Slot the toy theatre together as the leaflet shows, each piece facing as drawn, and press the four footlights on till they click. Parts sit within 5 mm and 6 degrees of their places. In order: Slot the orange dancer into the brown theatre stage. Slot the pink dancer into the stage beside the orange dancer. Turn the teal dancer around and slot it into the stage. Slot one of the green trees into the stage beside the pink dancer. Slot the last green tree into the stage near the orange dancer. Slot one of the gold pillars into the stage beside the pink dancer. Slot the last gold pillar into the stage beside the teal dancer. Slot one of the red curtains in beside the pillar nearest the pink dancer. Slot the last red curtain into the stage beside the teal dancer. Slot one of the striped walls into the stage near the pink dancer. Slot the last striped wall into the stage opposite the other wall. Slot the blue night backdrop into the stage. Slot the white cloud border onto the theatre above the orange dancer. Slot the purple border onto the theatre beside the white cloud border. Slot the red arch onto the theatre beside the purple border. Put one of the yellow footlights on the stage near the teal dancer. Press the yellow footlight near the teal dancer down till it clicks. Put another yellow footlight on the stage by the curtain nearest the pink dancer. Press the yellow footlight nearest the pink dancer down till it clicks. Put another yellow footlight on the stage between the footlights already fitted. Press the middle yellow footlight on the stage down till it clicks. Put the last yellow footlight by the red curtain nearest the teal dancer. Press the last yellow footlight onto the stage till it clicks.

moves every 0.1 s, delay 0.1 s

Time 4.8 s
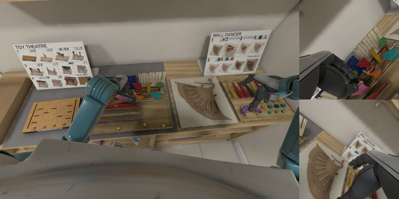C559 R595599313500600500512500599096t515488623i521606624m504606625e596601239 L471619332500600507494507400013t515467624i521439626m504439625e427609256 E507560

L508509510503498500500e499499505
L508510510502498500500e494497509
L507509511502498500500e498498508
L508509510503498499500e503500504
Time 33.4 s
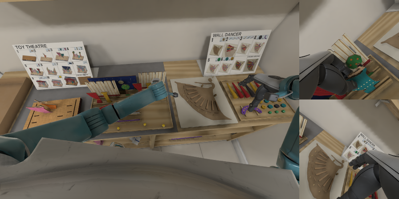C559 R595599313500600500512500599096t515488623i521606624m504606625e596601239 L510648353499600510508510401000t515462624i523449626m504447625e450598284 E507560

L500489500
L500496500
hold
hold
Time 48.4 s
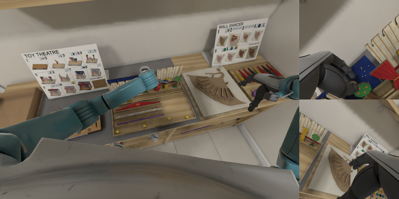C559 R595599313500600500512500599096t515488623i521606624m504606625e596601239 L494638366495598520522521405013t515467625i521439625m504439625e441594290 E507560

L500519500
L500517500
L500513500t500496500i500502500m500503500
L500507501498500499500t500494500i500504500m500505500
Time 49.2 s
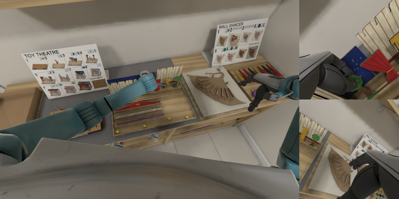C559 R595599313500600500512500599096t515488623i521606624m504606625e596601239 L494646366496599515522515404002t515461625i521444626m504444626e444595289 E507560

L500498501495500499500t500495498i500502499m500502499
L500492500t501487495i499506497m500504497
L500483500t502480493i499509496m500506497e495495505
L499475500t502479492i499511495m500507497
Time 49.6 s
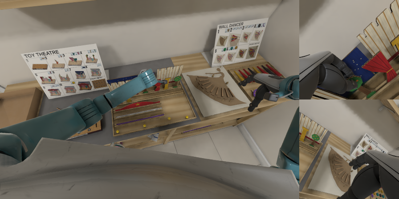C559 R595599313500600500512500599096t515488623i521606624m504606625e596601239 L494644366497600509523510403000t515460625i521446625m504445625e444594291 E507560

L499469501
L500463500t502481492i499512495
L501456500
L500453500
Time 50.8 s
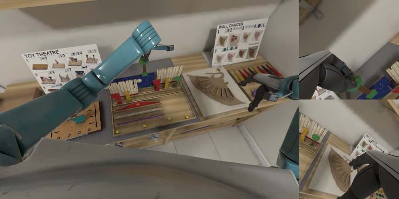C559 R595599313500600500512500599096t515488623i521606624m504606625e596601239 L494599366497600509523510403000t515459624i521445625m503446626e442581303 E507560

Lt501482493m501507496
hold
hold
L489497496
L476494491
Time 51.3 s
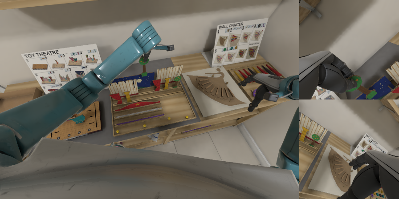C559 R595599313500600500512500599096t515488623i521606624m504606625e596601239 L494599366497600509523510403000t515459625i521445625m504446625e443581303 E507560

L462496487
L454498484
L451501483
L450504482e454505481
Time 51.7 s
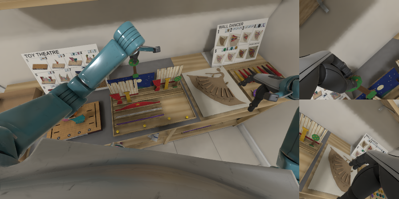C559 R595599313500600500512500599096t515488623i521606624m504606625e596601239 L479597361498599510522510403000t515459625i521445625m504446625e430585299 E507560

L449505482
L449504482
L449504482
L450504483
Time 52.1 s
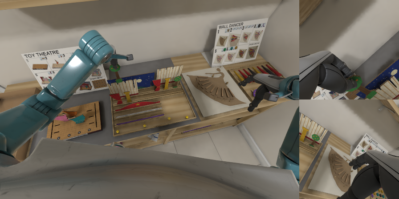C559 R595599313500600500512500599096t515488623i521606624m504606625e596601239 L457599353498599510522510403000t515459625i521445625m504446625e410587289 E507560

L450505483499500501500
L449505482
L449505482e454477460
L449504482
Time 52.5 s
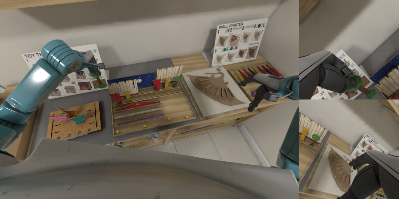C559 R595599313500600500512500599096t515488623i521606624m504606625e596601239 L435601346497600509522510403000t515459625i521445625m504446625e390583273 E507560

L450504483
L453504483e473472456
L453504483e486488453
L450504483e496499452
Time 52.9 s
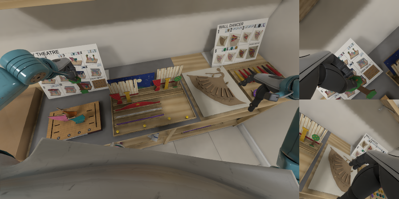C559 R595599313500600500512500599096t515488623i521606624m504606625e596601239 L414602338497600509522510403000t515459625i521445625m504446625e374570254 E507560

L448505482e502504454
L448505482
L448504482
L449505482499500502500
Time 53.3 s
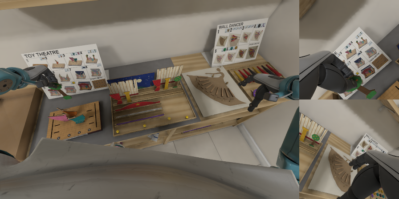C559 R595599313500600500512500599096t515488623i521606624m504606625e596601239 L392604331497600509522510403000t515459625i521445625m504446625e374571235 E507560

L453511483
L459519485
L468532489
L477544492
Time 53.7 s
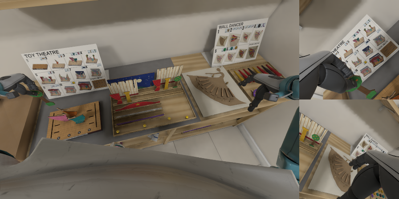C559 R595599313500600500512500599096t515488623i521606624m504606625e596601239 L372609323496600509521509403000t515459625i521445625m504446625e376572224 E507560

L483548494
L485545495
L490536496
L495526498
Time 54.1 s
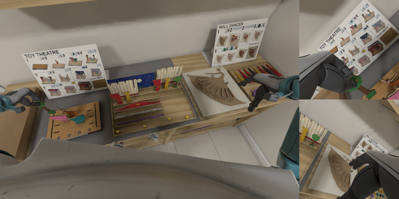C559 R595599313500600500512500599096t515488623i521606624m504606625e596601239 L363629320496600508522509403000t515459625i521445625m504446625e380576222 E507560

L499514499
L500505500t500482493m501506498
hold
hold
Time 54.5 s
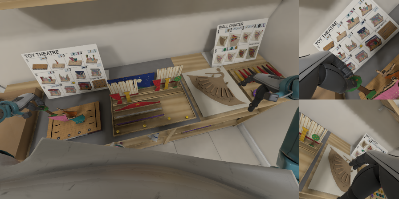C559 R595599313500600500512500599096t515488623i521606624m504606625e596601239 L362636320496600508522509403000t515459625i521445625m504446625e381578222 E507560

hold
hold
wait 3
L502504499
L504509498
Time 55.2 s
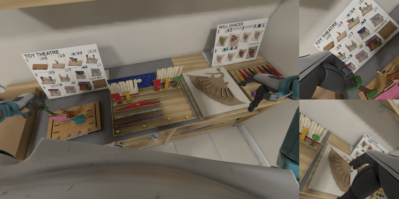C559 R595599313500600500512500599096t515488623i521606624m504606625e596601239 L362636320496600508522509403000t515459625i521445625m505445626e381578222 E507560

L503511498
L501510499
L500510500
L500511500
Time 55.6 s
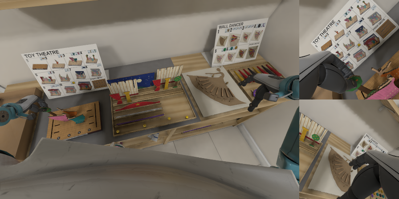C559 R595599313500600500512500599096t515488623i521606624m504606625e596601239 L363640319496600508522509403000t515459625i521445625m505445626e382580222 E507560

L501512501
L501513501499499501500
L501508501
hold
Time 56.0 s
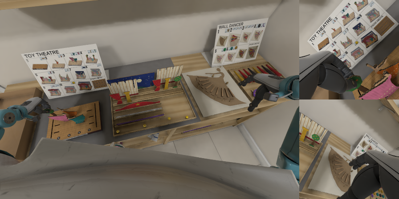C559 R595599313500600500512500599096t515488623i521606624m504606625e596601239 L363645320495600508522509403000t515459625i521445625m505446626e384582224 E507560

hold
L500501499t500486495i500509496m500505497
Lt500495499i500503499m500502499
L500500500t500501500i500499500m500499500
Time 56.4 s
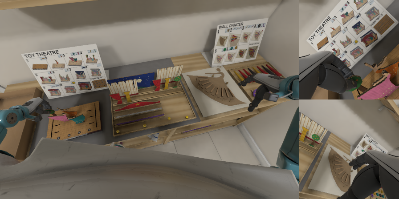C559 R595599313500600500512500599096t515488623i521606624m504606625e596601239 L363646320495600507522508403000t515459625i521445625m505446626e384583224 E507560

Lt500501500i499498500m500498500
L500499500t500501499i500498500m500498500
L500497500t500502500i500498500m500498500
L500491500t500507500i500495500m500495500
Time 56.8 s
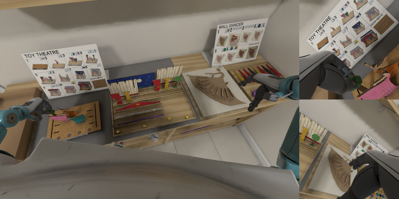C559 R595599313500600500512500599096t515488623i521606624m504606625e596601239 L363646320495600507522508403003t515461625i521443625m505443626e384583224 E507560

L500485500t500506500i500495500
L500478500i500497500
L500475500i501500500
L500478500i500501500
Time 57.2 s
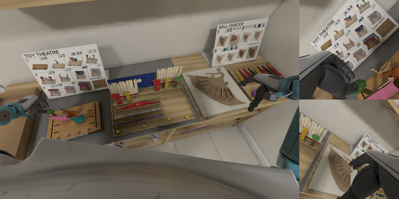C559 R595599313500600500512500599096t515488623i521606624m504606625e596601239 L363638320495600508522509403013t515467625i521438625m505439626e383580222 E507560

L500484500
L500491500e495493499
Le497496500
hold
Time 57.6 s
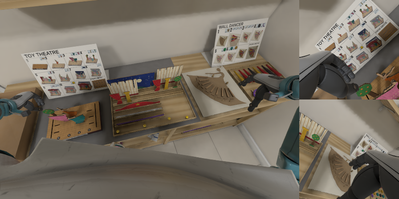C559 R595599313500600500512500599096t515488623i521606624m504606625e596601239 L363632319495600507522508403013t515467625i521439625m505439626e381577221 E507560

hold
B500496498
B501485493
B502471487
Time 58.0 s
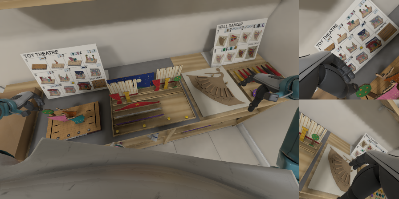C559 R595599313500600500512500599096t515488623i521606624m504606625e596601239 L364633319495600507522508403013t515467625i521439625m505439626e381577221 E507560

B503458481
B504449476
B504445474
B503446474
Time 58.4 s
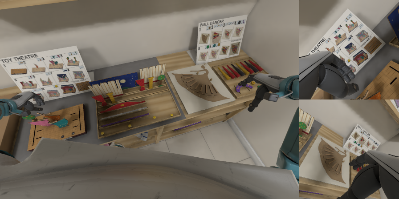C559 R595599313500600500512500599096t515488623i521606624m504606625e592601240 L363632319495600507522508403013t515467625i521439625m505439626e377577220 E507560

B503451477
B503461482
B502475488
B500490495
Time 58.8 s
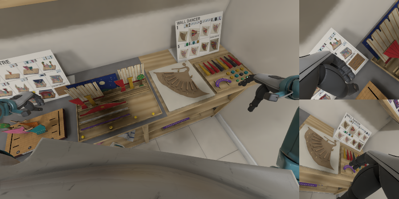C559 R594599313500600500512500599096t515488623i521606624m504606625e593601239 L363632319494600507522508403013t515467625i521439625m505439626e378577221 E507560

hold
hold
hold
hold
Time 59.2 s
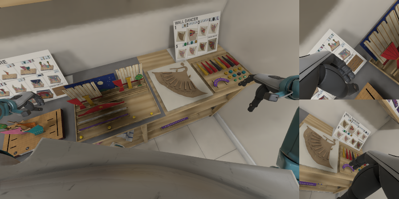C559 R595599313500600500512500599096t515488623i521606624m504606625e596601239 L364632320495600507522508403013t515467625i521439625m505439626e381577221 E507560

hold
hold
hold
hold
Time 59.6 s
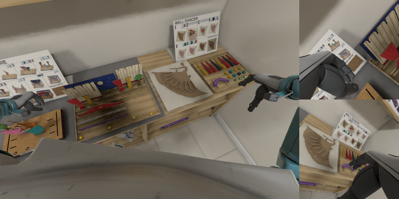C559 R595599313500600500512500599096t515488623i521606624m504606625e596601239 L363632319495600507522508403013t515467625i521439625m505439626e381577221 E507560

E501500
E515496
E542489
E575480
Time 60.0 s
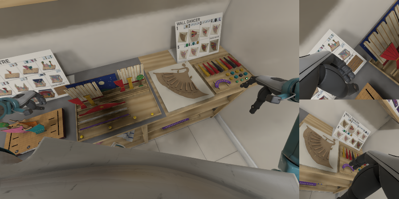C559 R598599310500600500516500599096t515488623i521606624m504606625e596601235 L366632324495600508519508402013t515467625i521439625m505439626e380577225 E509559

E605472
E625467
E631465
E621468
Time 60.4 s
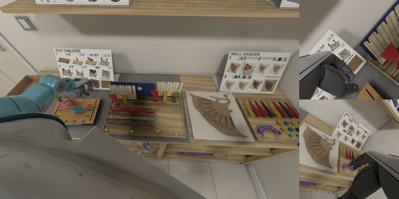C552 R621601257500600500558500581096t515488623i521606624m504606625e586603191 L420634372499600509474508404013t515467625i521439625m505439626e389579277 E535552

E598474
E563483
hold
hold
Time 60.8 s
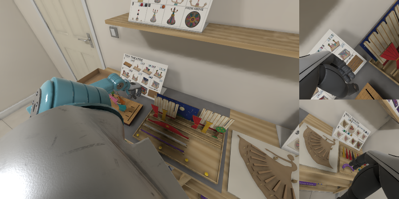C546 R621603205500600500585500552096t515488623i521606624m504606625e563605158 L482636390503600509438508422013t515467625i521439625m505439626e416581316 E559546

hold
hold
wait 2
L511499495
L523498490500499499500
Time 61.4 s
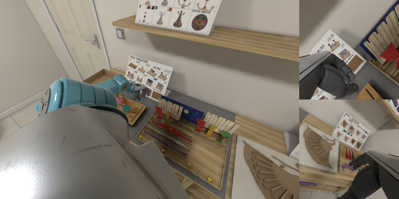C545 R620603202500600500587500550096t515488623i521606624m504606625e561605157 L486637391503600509436508424013t515467625i521439625m505439626e418581318 E560545

L535497484501498499500
L543497480
L546496479501499499500
L547496479501498499500
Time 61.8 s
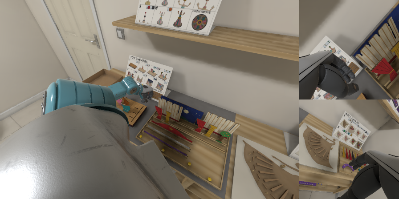C545 R620603202500600500587500550096t515488623i521606624m504606625e561605157 L500636384504599510437510423013t515467625i521439625m505439626e424588318 E560545

L547496479501498499500
L547496479501499498500
L548496478501499498500
L548496478500498499500
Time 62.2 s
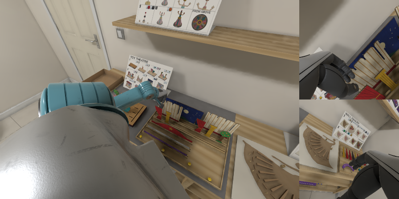C545 R620603202500600500587500550096t515488623i521606624m504606625e561605157 L520634375505599511440512421013t515467625i521439625m505439626e437598319 E560545

L547496479500498499500
L547497479501499499500
L547498478501499498500
L547499478501499498500
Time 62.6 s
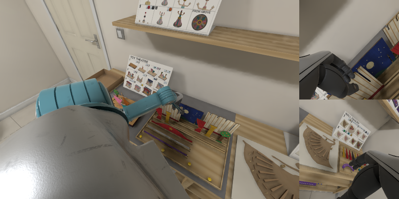C545 R620603202500600500587500550096t515488623i521606624m504606625e561605157 L541632366506599512442514420013t515467625i521439625m505439626e456605318 E560545

L547503479501498499500
L547505479501498499500
L547506478
L547507478501499498500
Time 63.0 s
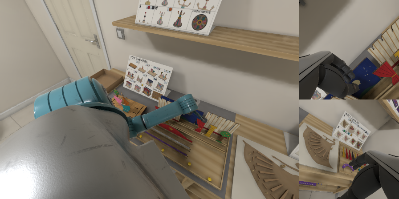C545 R620603202500600500587500550096t515488623i521606624m504606625e561605157 L561633357507599514444516418013t515467625i521439625m505439626e475609313 E560545

L547507478e538495494
L547507478501499499500e537488505
L547506479501498498500e537483510
L547506479501498498500e539480509
